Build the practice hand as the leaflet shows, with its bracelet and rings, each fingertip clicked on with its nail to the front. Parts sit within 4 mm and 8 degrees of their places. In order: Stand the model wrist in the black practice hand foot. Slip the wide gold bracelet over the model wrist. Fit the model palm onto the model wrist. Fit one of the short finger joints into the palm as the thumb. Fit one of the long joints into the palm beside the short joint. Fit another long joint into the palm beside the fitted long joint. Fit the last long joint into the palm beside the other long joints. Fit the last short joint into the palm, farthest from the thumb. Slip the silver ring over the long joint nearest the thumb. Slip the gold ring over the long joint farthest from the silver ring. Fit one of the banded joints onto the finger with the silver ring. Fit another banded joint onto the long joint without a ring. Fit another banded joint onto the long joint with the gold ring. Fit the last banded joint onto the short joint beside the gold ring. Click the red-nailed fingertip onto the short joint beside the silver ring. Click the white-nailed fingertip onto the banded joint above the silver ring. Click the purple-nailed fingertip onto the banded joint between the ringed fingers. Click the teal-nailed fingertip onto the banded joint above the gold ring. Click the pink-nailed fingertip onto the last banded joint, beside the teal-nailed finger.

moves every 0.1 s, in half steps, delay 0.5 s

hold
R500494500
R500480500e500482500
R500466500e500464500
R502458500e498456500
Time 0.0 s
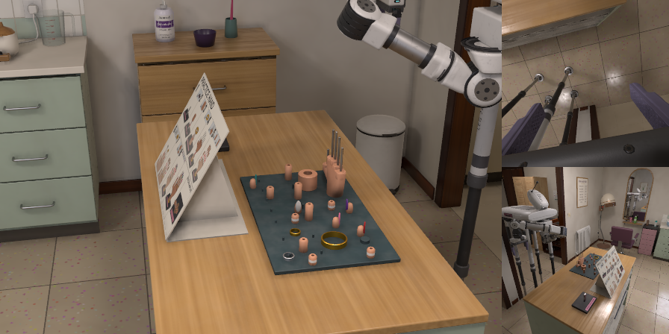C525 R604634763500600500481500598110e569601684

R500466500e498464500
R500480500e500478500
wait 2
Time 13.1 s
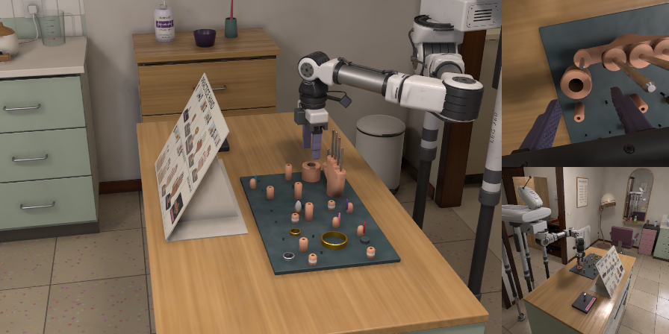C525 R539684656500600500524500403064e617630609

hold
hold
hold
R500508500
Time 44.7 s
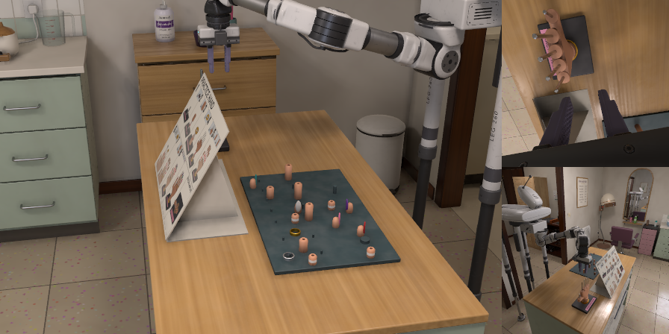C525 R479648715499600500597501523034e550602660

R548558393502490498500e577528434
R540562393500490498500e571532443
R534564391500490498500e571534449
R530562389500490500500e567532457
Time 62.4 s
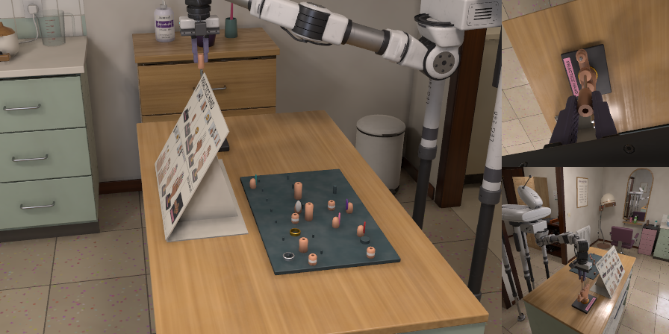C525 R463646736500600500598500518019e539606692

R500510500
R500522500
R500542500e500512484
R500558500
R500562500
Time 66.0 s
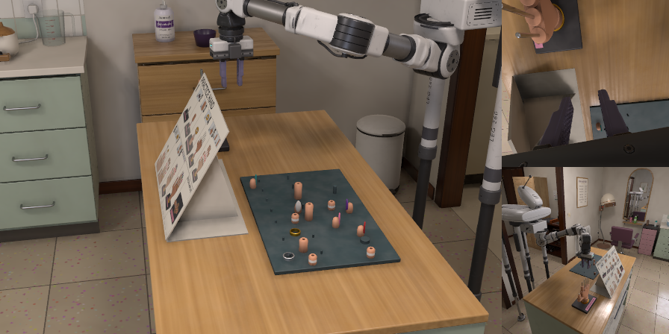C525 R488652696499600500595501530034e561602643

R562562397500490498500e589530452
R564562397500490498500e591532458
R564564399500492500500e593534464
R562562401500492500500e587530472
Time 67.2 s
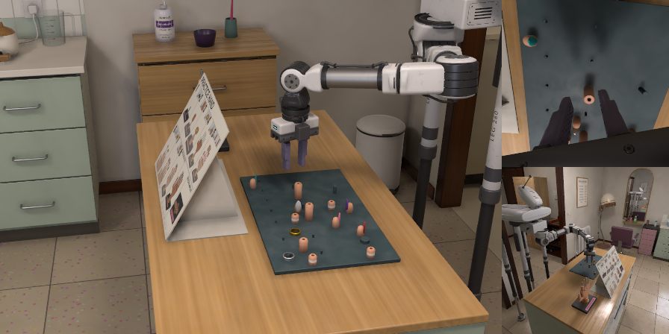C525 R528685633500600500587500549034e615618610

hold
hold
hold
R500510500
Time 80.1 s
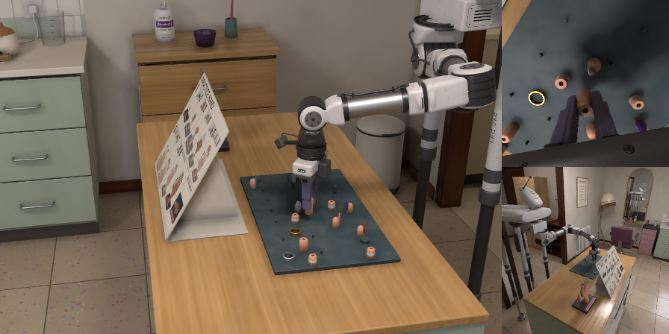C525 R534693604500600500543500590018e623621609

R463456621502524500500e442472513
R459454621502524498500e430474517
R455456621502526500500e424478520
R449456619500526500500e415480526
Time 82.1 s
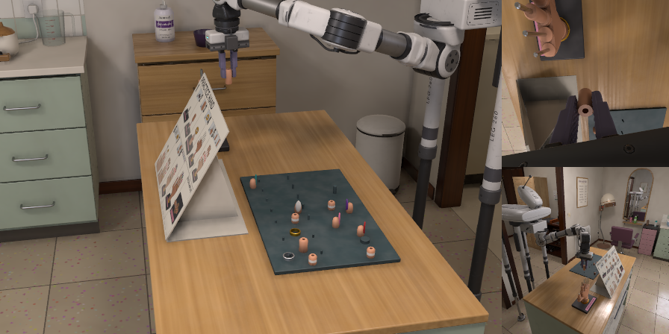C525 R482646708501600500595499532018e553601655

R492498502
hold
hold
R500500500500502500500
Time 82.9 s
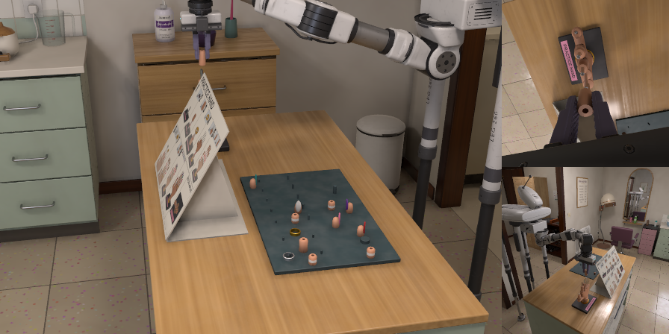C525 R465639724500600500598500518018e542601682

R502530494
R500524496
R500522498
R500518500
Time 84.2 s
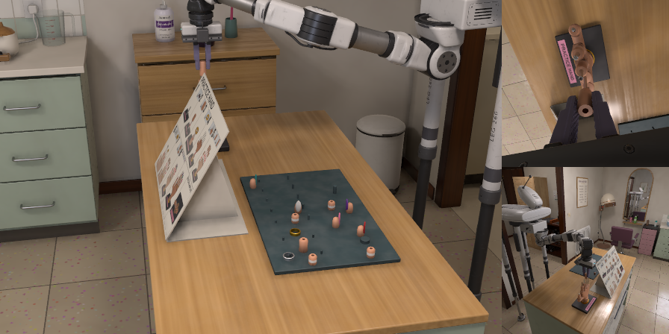C525 R465647723500600500599500517018e542605678

R500562500
R500556500
R500542500
R500528500500500500511
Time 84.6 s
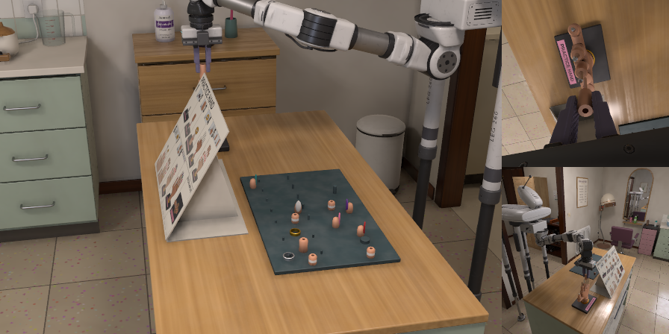C525 R465650723500600500599500517018e542606678

R500514500
hold
hold
hold
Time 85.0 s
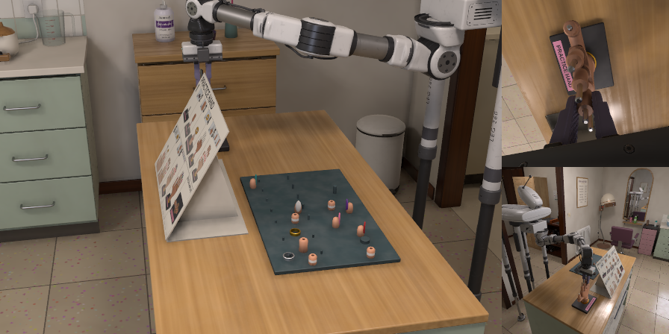C525 R465662723500600500599500517018e541611675

hold
R500500500
hold
hold
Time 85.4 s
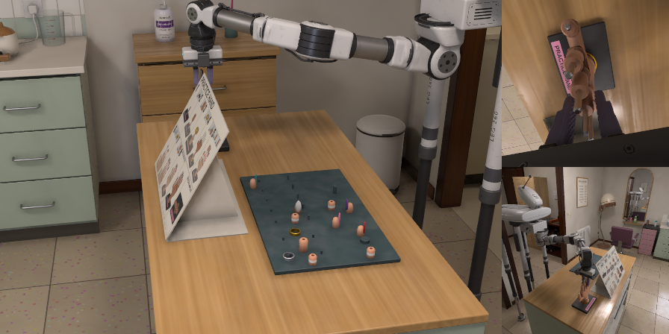C525 R465664723500600500599500517029e541613674

R500486500
R500470500e504482504
R500446500e506468510
R502430498500498500504
R508428492
R516438478500494500500
R535442453500490500500
R554440427500484500500e542458423
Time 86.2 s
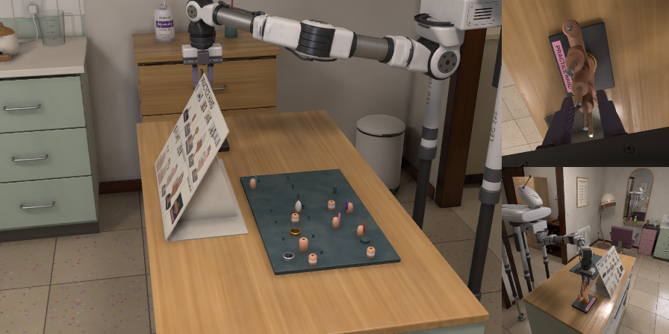C525 R465662723500600500599500517029e541612675

R566444407500482500500e558456405
R572454398500480500500e568462399
R574480392500476498500e574478398
R572504388500476498500e580492398
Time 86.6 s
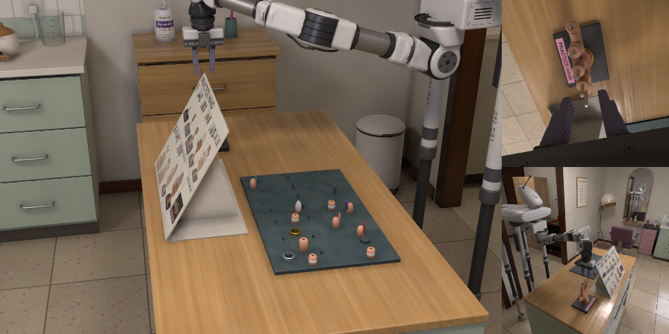C525 R467648721500600500598500519033e543605675

R570528385500476498500e582504404
R566542387502476498500e584514410
R562552387500476498500e584520420
R558552387500478498500e586520428
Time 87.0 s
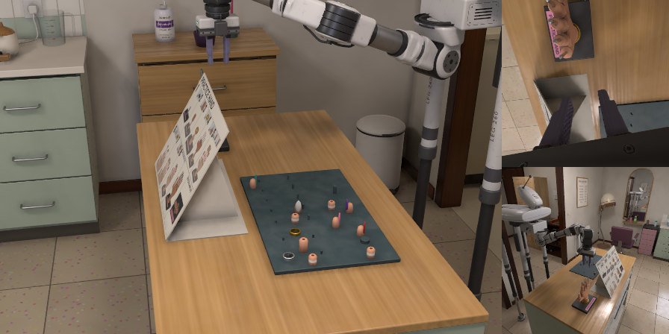C525 R479637704499600500595501531033e554597656

R556552387500478498500e583522438
R552550385500478500500e581522446
R550552383500478500500e579526452
R546550383500476500500e575526460
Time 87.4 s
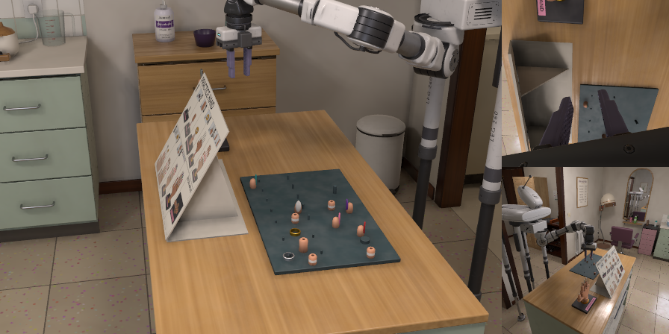C525 R494641681499600500588501547033e571597636

R544550383500476500500e571530465
R541550381500478500500e563532471
R539550381500478500500e556528477
R537552381500478498500e548526483
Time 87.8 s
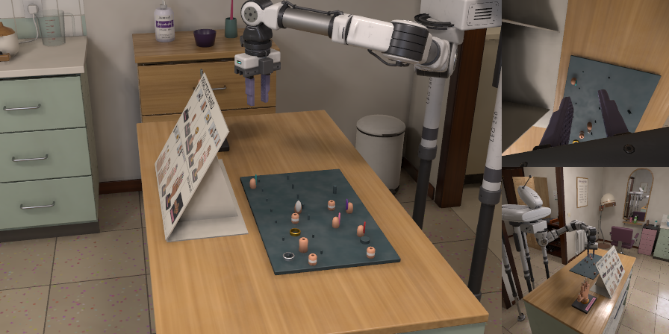C525 R507653654499600500578501562033e593603620

R533552379500478500500e542530485
R531550377498478500500e532532487
R529550377498476500500e522530490
R525550376500476500500e512528494
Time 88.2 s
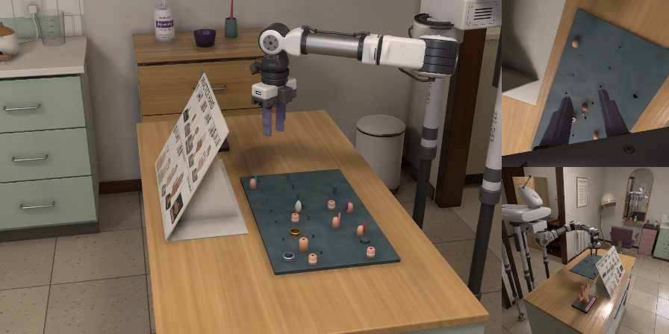C525 R515662633499600500569500573033e603608615

R521550376500478500500
R519548378498480500500
R514550392498482500500
R510546410498484500500e474528501
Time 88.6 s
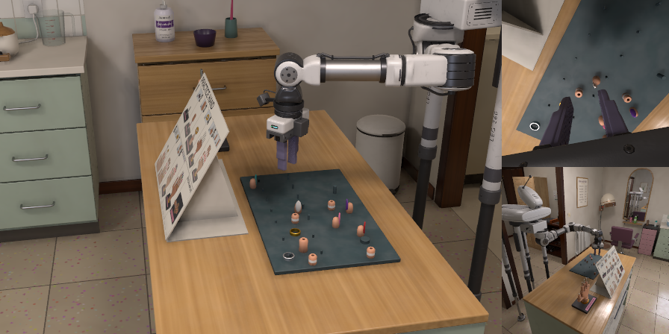C525 R522673607500600500556500583033e612614611

R503538444498490500500
R501528474
R498516494
R498506498
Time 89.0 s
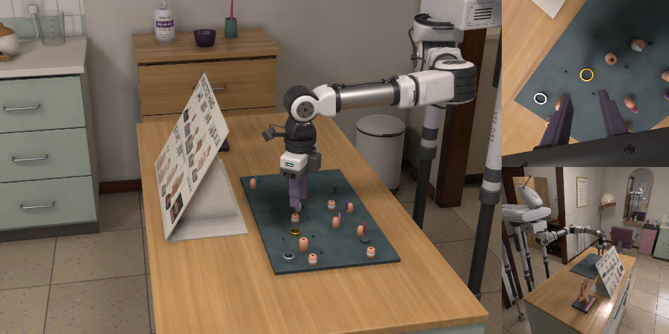C525 R527683582500600501542499591033e612621610

R498502500500498500500
hold
hold
hold
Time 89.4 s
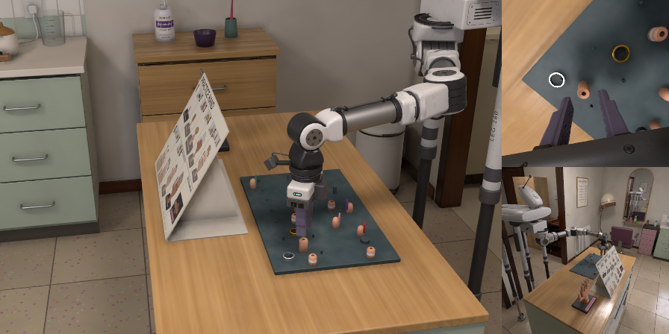C525 R529692569500600500535500594033e608627611

R500506500
R500514500
R500526500
R500534500
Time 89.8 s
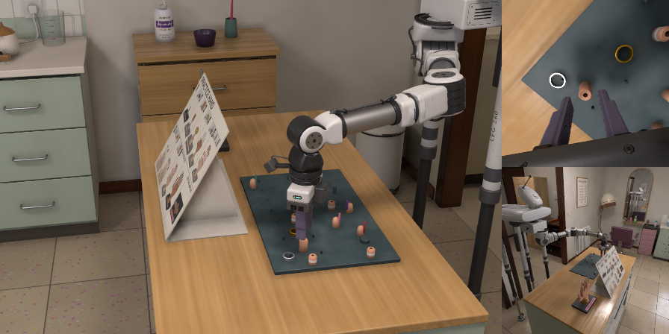C525 R529692568500600500534500594033e608627611

R500530500
R500522500500500500467
R500512500
hold
hold
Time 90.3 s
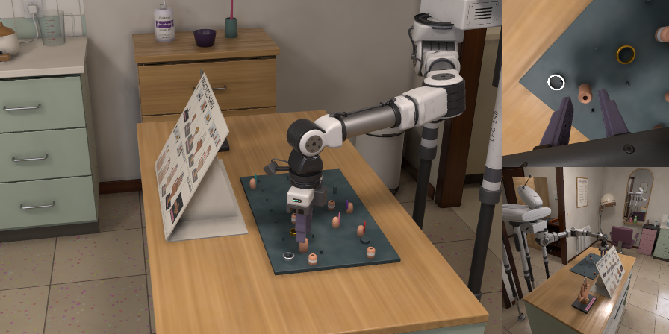C525 R529695568500600500534500594033e608629611

R500500500
hold
hold
hold
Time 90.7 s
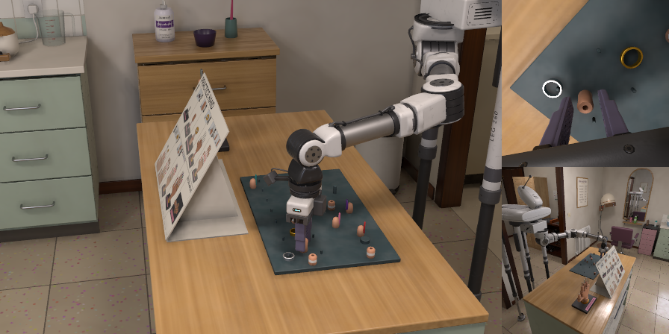C525 R529700569500600500534500594028e608632611

hold
R500488502
R502476508500502500500
R505464534500506500500e524470497
R509460564500512500500e540466495
R512460594500516500500e550464495
R511460618502520500500e548466497
R507462630502522500500e536470499
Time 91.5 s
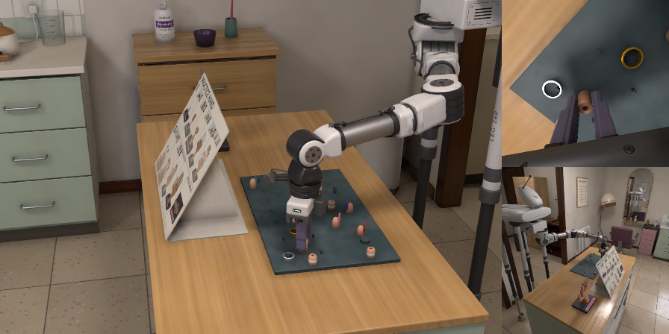C525 R528700569500600500534500594018e608631611

R503462634502522500500e522468502
R497462632502522498500
R491460632502524498500
R483458632502524500500e476476505
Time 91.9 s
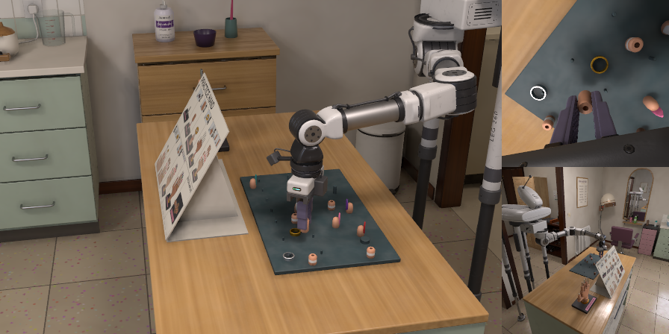C525 R530691583500600499542501591018e618623610

R479460632500524500500e462468509
R473458629500524500500e450472511
R467458627502524500500e438476515
R459460625502524500500e424478520
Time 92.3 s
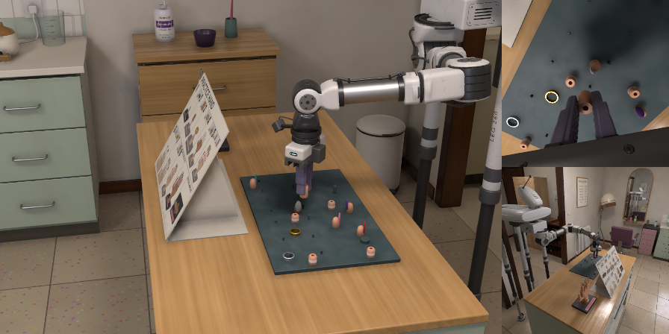C525 R531684607500600499554501584018e621618610

R453460623500524500500e413480526
R447458619500526500500e407478534
R442458615500524500500e403478542
R436458613502524500500e399480552
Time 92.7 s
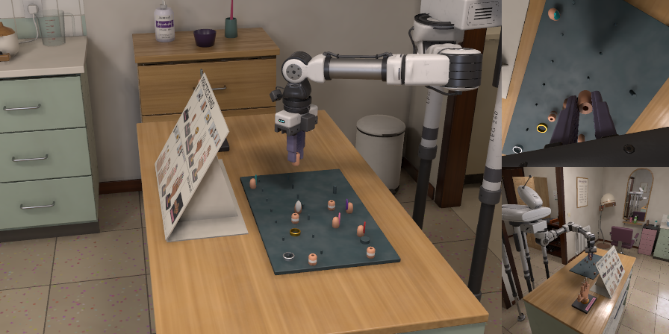C525 R526674637500600499570501572018e610611612

R430460611502524500500e399484560
R426462606500524500500e399488568
R420462604500524502500e400490578
R414462600500524502500e404494586
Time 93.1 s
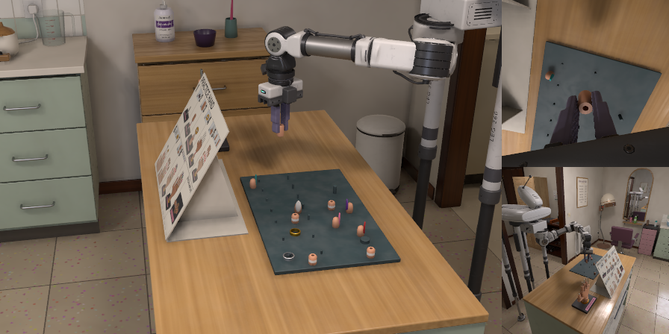C525 R517667659500600499580500560018e597608617

R410464596500522502500e410494596
R406466592500522500500e414496606
R404468586500522502500e420498614
R408472576500520502500e434502613
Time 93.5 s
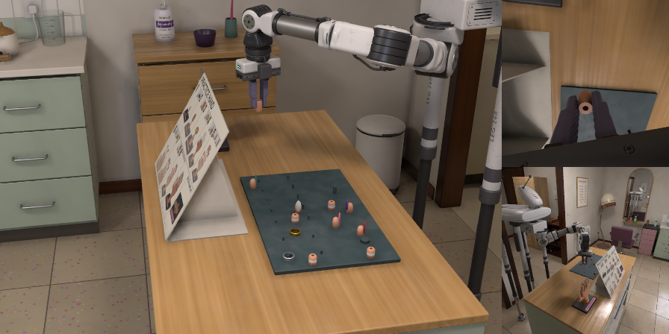C525 R503658682500600500589500546018e575604629

R421476562500516502500
R443484541500510502500
R466492521500506502500
R482496508
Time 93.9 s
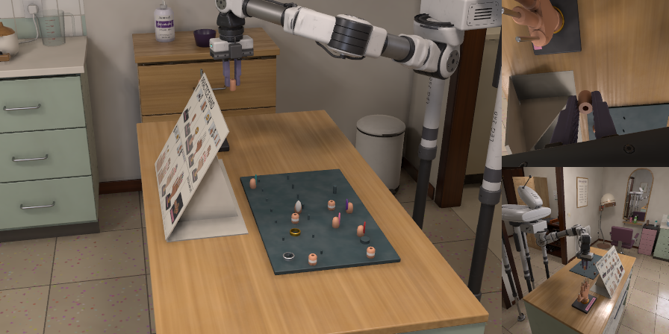C525 R484651703501600500595499530018e556603649

R492498504
hold
hold
R498500498
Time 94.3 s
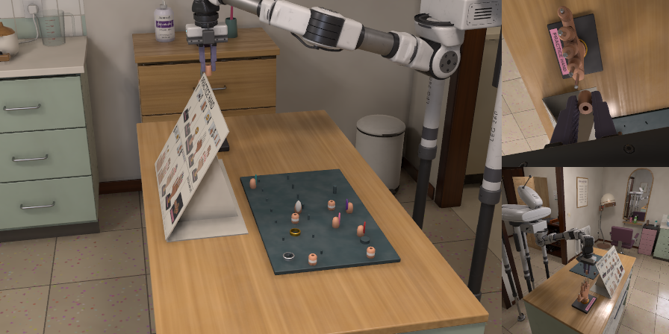C525 R469645716501600500598499519018e544604671

hold
hold
hold
R502512496
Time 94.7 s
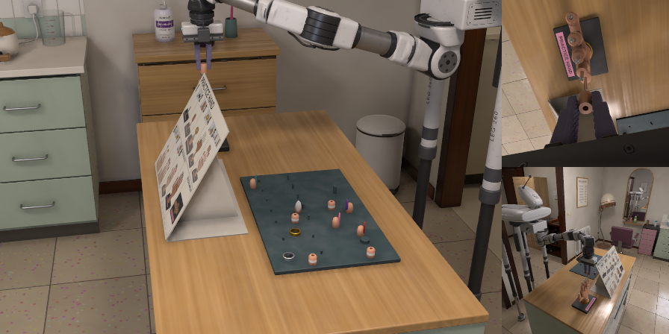C525 R466645718500600500598500518018e543604674

R502522494
R500528494
R500524498500502500500
R500522498
R500518498
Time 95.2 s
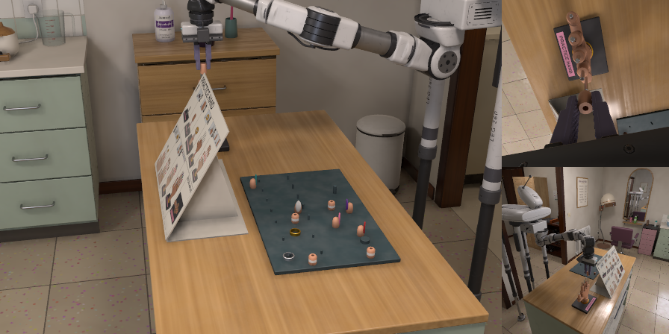C525 R466645717500600500598500518018e543604674

R500512500
hold
hold
hold
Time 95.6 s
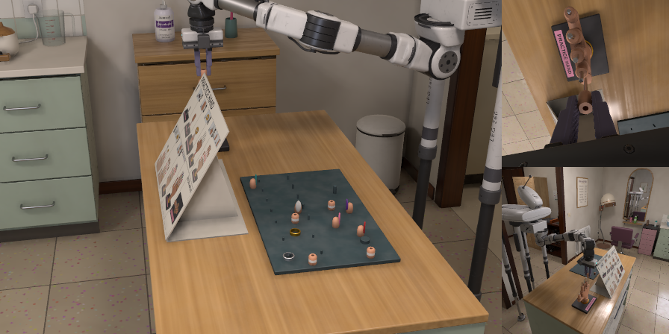C525 R466650716500600500598500517018e543607672

R500508500e500496500
R500518500
R500534500
R500548498
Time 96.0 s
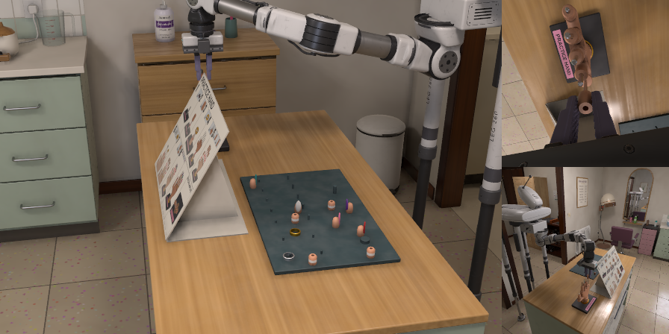C525 R466652716500600500599500517018e543608671

R500552500
R500548500
R500534500
R500522500500500500512e500504498
R500512500
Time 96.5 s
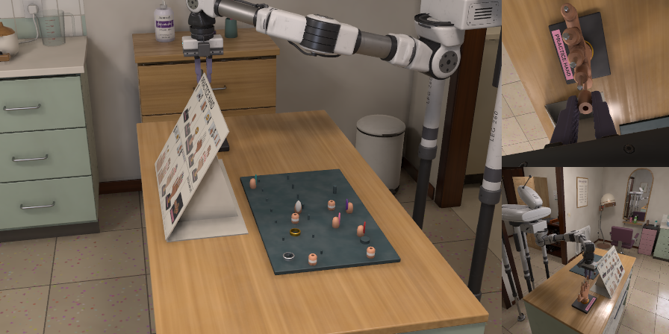C525 R466656716500600500599500517018e543609670

hold
hold
hold
hold
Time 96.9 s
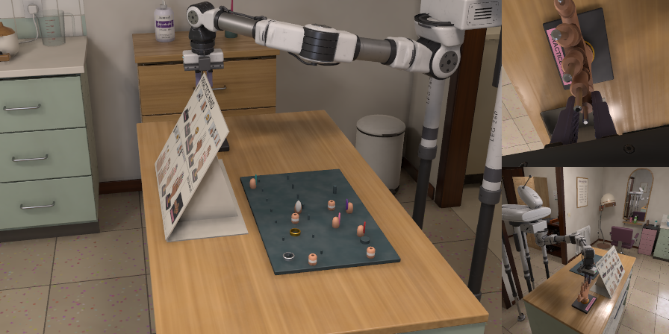C525 R466666716500600500599500517018e542614669

hold
hold
R500488500
R500470500
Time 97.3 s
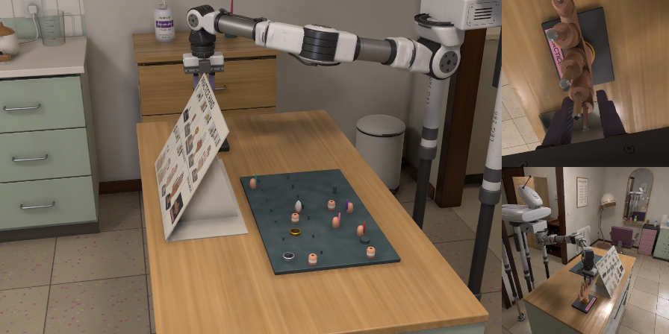C525 R466667716500600500599500517030e542614668

R500446500
R502430498500498500510
R508422488500494500500e512458500
R519420472500490500500
R535416449500484500500
R548416429500478500500
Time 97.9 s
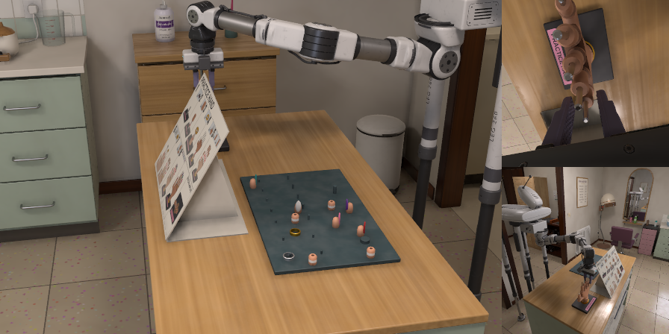C525 R466663716500600500599500517030e543613669

R558436409500472500500e558458421
R566464397500466498500e570466409
R568486387500462498500e576478406
R567500381500460498500e580488408
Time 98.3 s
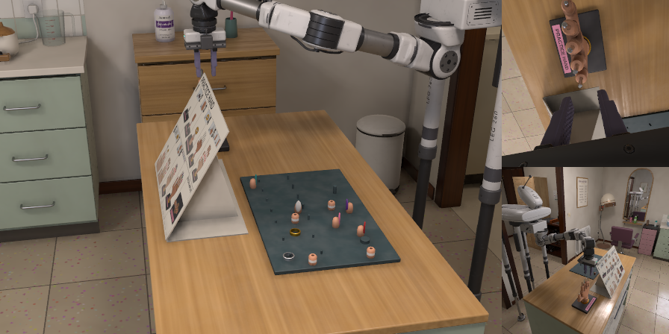C525 R469647713500600500598500522039e545605668

R565518381500460498500e582500414
R560536383500462500500e582508420
R554550385500464500500e580518428
R550556385500464498500e575520438
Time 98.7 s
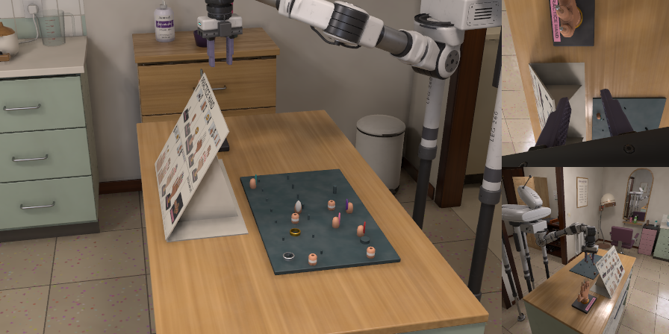C525 R481635694499600500591500542040e556597653

R548558385500464498500e571524445
R546558387500464500500e571524451
R542558385500464500500e567526457
R538560383500464500500e559526465
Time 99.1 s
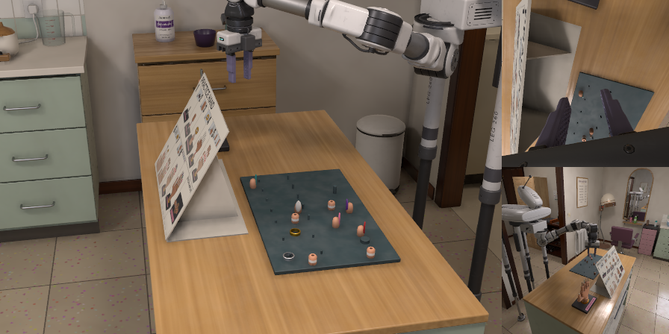C525 R494640670499600500576501565040e573596635

R536558385500466498500e553528471
R534558383500466500500e547530475
R531558381500464500500e540530479
R527558381498464500500e530532483
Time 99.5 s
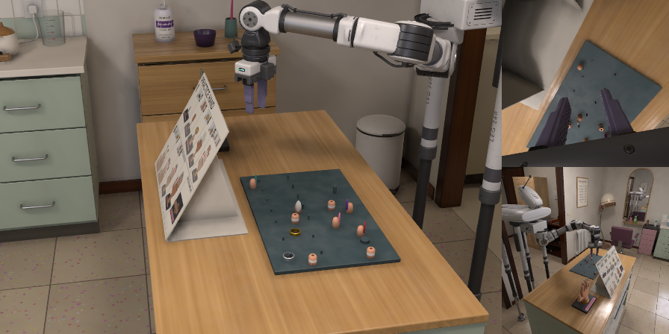C525 R504652646499600500556500583040e589601623

R525558380498464500500e520532486
R523558380500466500500e510538488
R521558378500466500500e502538492
R517558378498466500500e490538496
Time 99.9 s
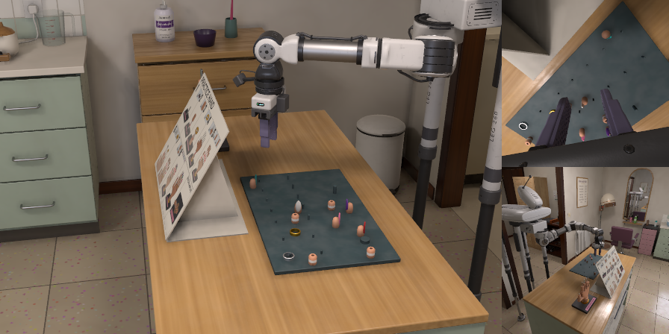C525 R511664621500600501534500594040e600607616

R513556378498466500500e476542499
R509556382498466500500e464544505
R506556394498470500500e456542511
R504552412498476502500e448540511
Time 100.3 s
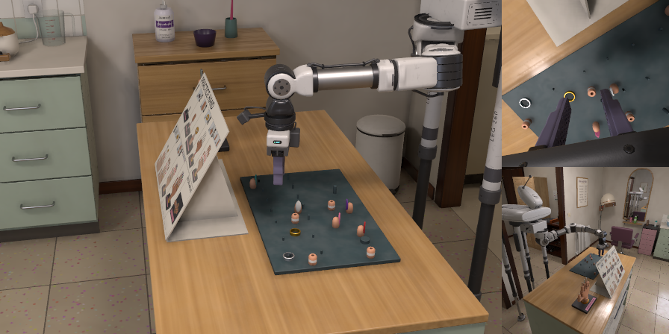C525 R517676596500600501509499600040e605614613

R501540446498484502500
R499528476498492500500
R496516492
hold
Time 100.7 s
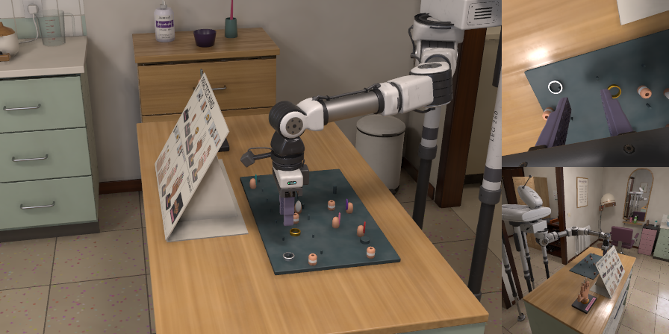C525 R520690569500600500482500598040e598625613

R498502500
hold
hold
R500512500
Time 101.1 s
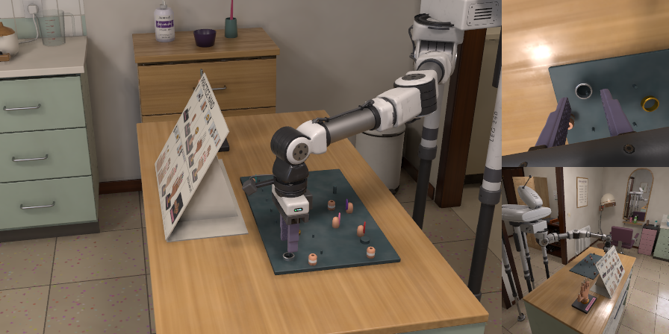C525 R520696562500600500474500597040e593630615

R500524500
R500532500
R500528500500500500460
R500518500
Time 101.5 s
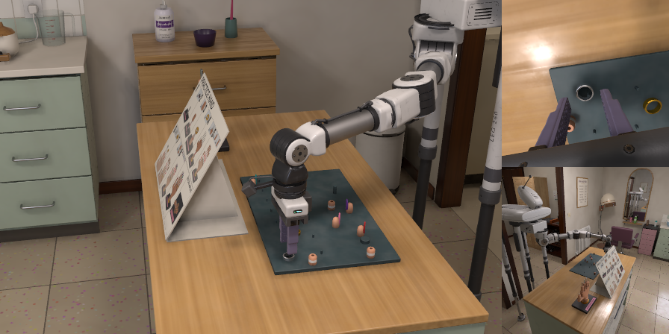C525 R520697561500600500474500597040e592630615

R500508500
hold
R500502500
hold
